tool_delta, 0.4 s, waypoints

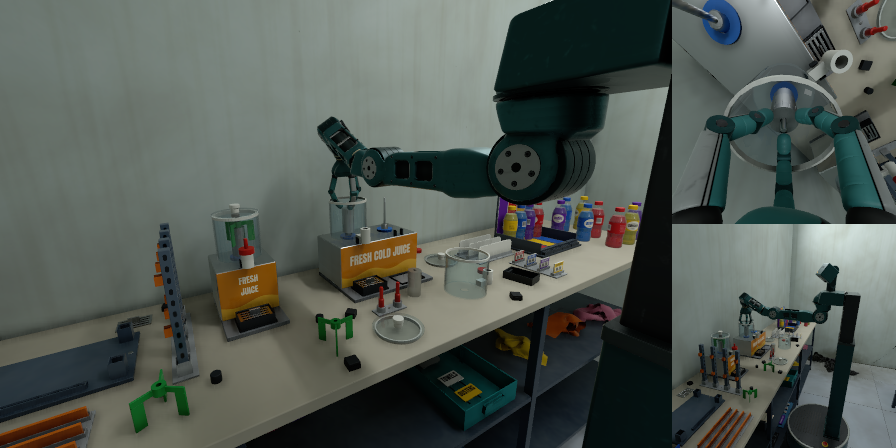R 32 188 1011, 0 100 0, -66 0 -75, 31, tips 0 -23 153, 21 12 153, -20 12 153. Base. Camera 452, -1 24 97, 100 4 0

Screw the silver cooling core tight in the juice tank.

R501500497500501409499t500500500i500500500m500500500 B500500500
